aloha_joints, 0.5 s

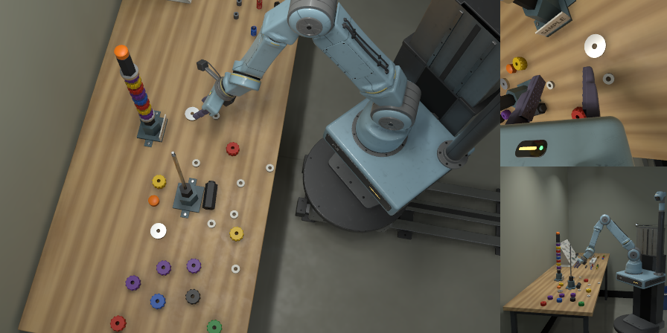R joints 54 36 8 126 -3 -23 -151, 430 -373 821, 50 -38 -78, -81 -52 -27, 56. Torso joints 444. Base. Camera 760 268 2211, -21 -27 -94, -80 60 1
[0.938, 0.621, 0.134, 2.201, -0.057, -0.406, -2.636, 0.78, 0.444, 0.000, 0.000, 0.000]

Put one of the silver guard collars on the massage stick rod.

[0.757, 0.857, -0.173, 2.095, -0.209, -0.793, -2.640, 0.78, 0.446, 0.000, 0.000, 0.000]
